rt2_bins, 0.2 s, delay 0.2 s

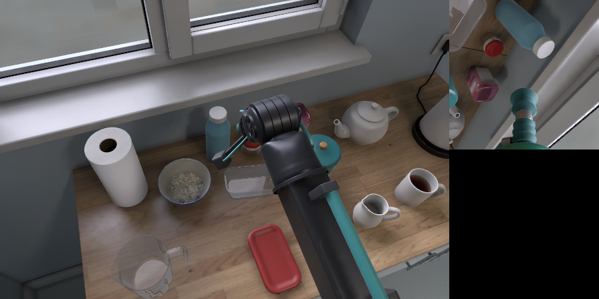R 40 837 1208, 3 59 -81, -69 59 41, 40. Camera -149 450 1743, 21 53 -82, 94 -34 2

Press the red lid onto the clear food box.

0 141 112 96 125 133 117 0
